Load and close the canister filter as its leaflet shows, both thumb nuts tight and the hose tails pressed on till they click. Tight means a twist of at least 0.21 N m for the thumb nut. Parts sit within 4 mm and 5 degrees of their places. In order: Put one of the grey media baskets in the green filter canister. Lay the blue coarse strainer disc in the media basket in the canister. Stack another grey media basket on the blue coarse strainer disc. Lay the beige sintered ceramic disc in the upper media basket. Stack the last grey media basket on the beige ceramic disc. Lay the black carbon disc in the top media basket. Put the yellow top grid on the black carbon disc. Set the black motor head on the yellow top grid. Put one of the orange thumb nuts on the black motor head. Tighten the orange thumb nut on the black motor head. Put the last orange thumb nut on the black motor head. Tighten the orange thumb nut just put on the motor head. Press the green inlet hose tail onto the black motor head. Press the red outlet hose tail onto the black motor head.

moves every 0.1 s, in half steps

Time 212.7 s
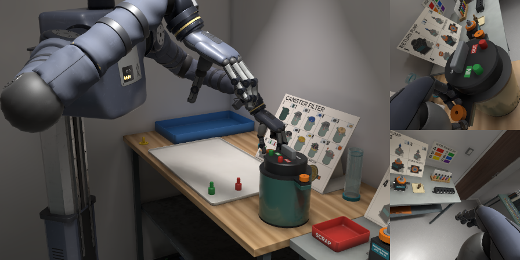C518 R512552467500600500595500470096t515488623i521606624m504606625r487607622l472604602e436543426 L560633612500600500413500549026t517476625i524435626m506435625r491459558l478459552e486574684

Li500495500m500495500r500500503l500500502
L499500498t499501500r500500504l500500503
L499500498500498500500t499499500r499501503l500501503
L497500500500486500500r499500502l500500503
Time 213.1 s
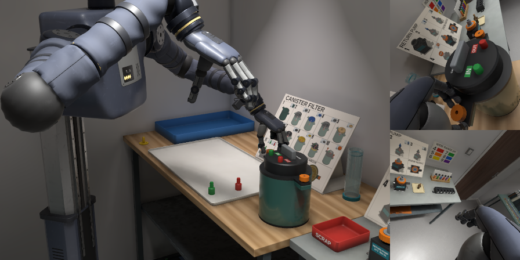C518 R512552467500600500595500470096t515488623i521606624m504606625r487607622l472604602e436543426 L560633612500600500413500549033t516478625i524430626m506430625r490459561l478460555e486574684

L498500501500468500500r500500502l500500502
L500500500500442500500r500500502l500500502
L500500500500418500500r500500502
L500498500500404500500r500500502
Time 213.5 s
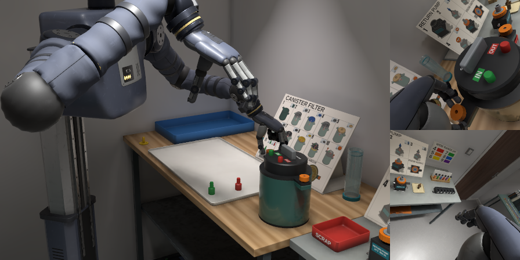C518 R512552467500600500595500470096t515488623i521606624m504606625r487607622l472604602e436543426 L560633612500600500400500510032t516477625i524430626m506430625r490460564l478460558e483586677

L502498499502402499500t499495500i500505500m501504500r500500502l501501502
L500500497503410500500t499494500i500506500m501505500r500500502e518572407
L500500497501422502500t500494500i500506500m500505500
L502500499500442500500t501499500i500506500m500505500
